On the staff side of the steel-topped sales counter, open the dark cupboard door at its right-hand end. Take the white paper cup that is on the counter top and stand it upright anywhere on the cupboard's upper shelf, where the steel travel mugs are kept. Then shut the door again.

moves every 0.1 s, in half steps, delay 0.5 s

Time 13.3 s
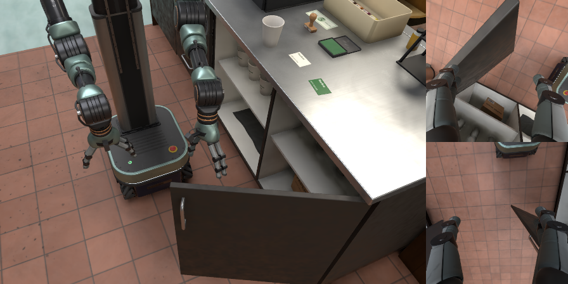C550 R423730421495600508592501538126t500425646i512574647m488574647e392678488 L498731418498595467433523571126t500574645i512427647m488427647e484660514

L504496513503502496500
L515496524505502495500
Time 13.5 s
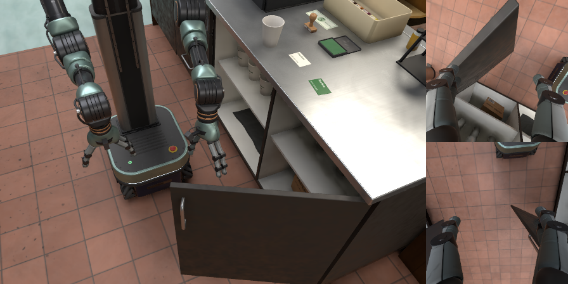C550 R423730421495600508592501538126t500425646i512574647m488574647e392677488 L498731418498595468433523571126t500574645i512427647m488427647e484659514

L530498544510504489500
L544498564512504485500
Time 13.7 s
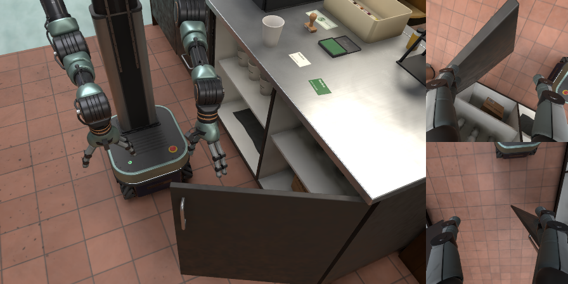C550 R423730420495600508592501538126t500425646i512574647m488574647e392677488 L498731418498595468433523571126t500574645i512427647m488427647e484659514

L551496584515506482500
L558494595517506480500
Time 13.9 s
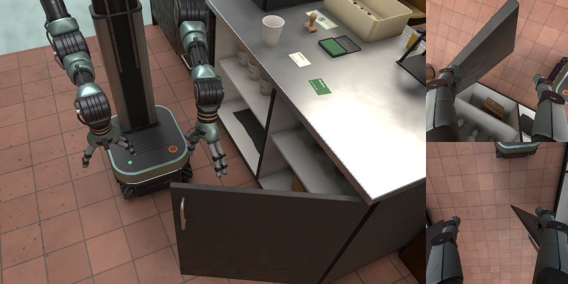C550 R423730420495600508592501538126t500425646i512574647m488574647e392677488 L499731419498595468434523572126t500574645i512427647m488427647e484660514

L557492598519506480500
L555490602519506478500
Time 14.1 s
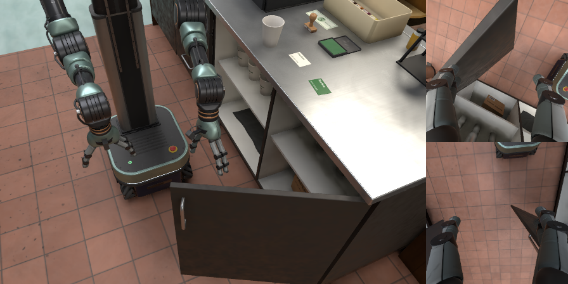C550 R423730420495600508592501538126t500425646i512574647m488574647e392677488 L503731424503596473436523574126t500574645i512427647m488427647e483664517

L549490599517506478500
L549488601515504478500
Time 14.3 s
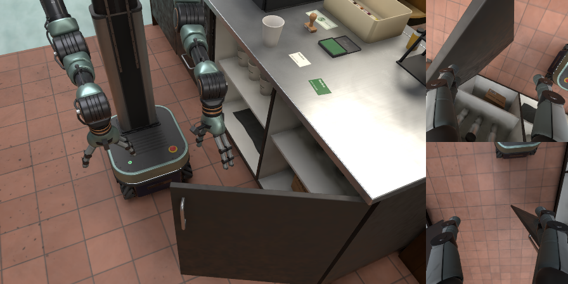C550 R423730420495600508592501538126t500425646i512574647m488574647e392677488 L507731431507597476439523576126t500574645i512427647m488427647e482671523

L547486603515504480500
L542486607517506478500
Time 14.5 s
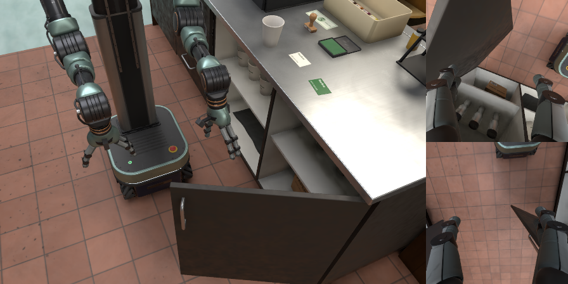C550 R423730421495600508592501538126t500425646i512574647m488574647e392677488 L514730442513597482442522578126t500574645i512427647m488427647e482677528

L538486606517506476500
L534486607515506476500
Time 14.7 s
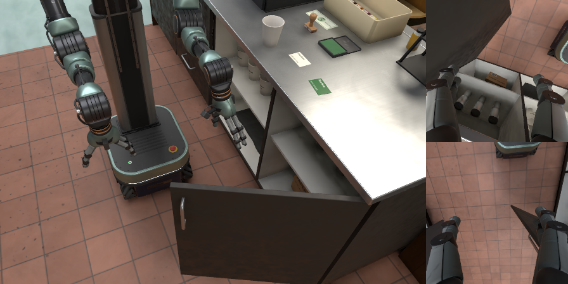C550 R423730421495600508592501538126t500425646i512574647m488574647e392677488 L521729455523597489446522582126t500574645i512427647m488427647e481683535

L530486607515504476500
L528484609515504476500
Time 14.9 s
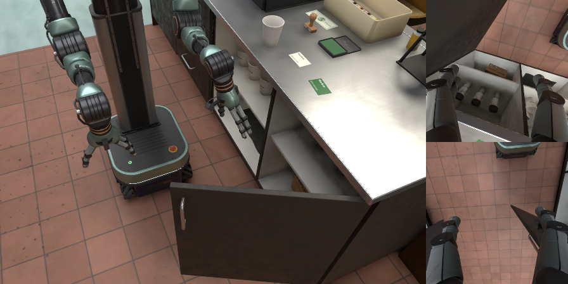C550 R423730421495600508592501538126t500425646i512574647m488574647e392677488 L524728464528596492449522583126t500574645i512427647m488427647e480687541

L526482608515506476500
L524482610517506476500
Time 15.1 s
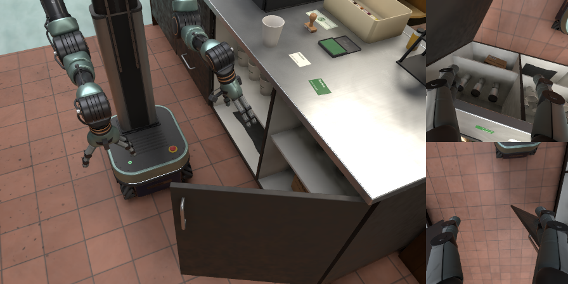C550 R423730421495600508592501538126t500425646i512574647m488574647e392677488 L529726475536593497452521586126t500574645i512427647m488427647e478691548

L522480608517504476500
L522480608516504474500
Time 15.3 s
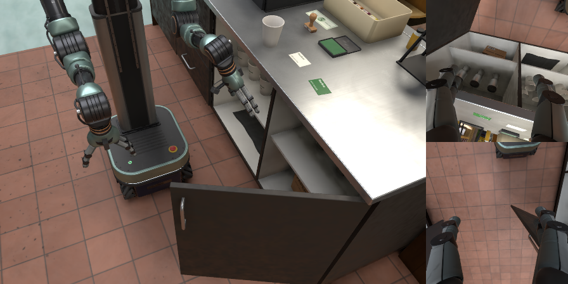C550 R423730421495600508592501538126t500425646i512574647m488574647e392677488 L532725487544590501456520587126t500574645i512427647m488427647e476695556

L520480608516506474500
L520478608517506476500
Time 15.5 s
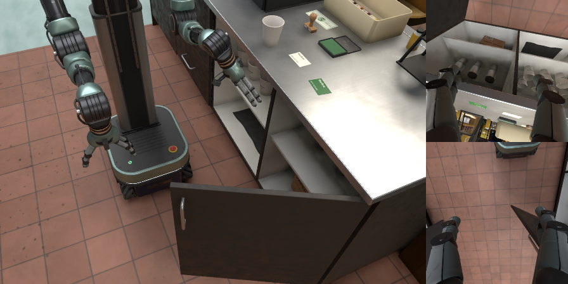C550 R423730421495600508592501538126t500425646i512574647m488574647e392677488 L535723498551586505460519590126t500574645i512427647m488427647e474697565

L518476607517504476500
L517474611518504472500
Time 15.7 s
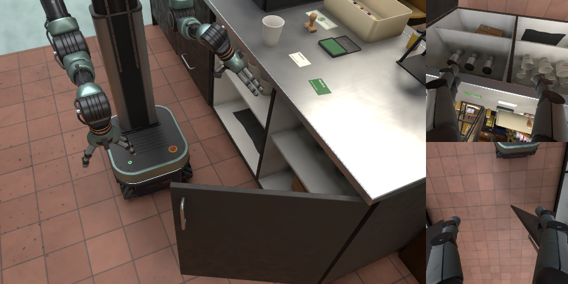C550 R423730421495600508592501538126t500425646i512574647m488574647e392677488 L538721510559580509463517591126t500574645i512427647m488427647e472699574

L514474609518506472500
L512472609520506474500
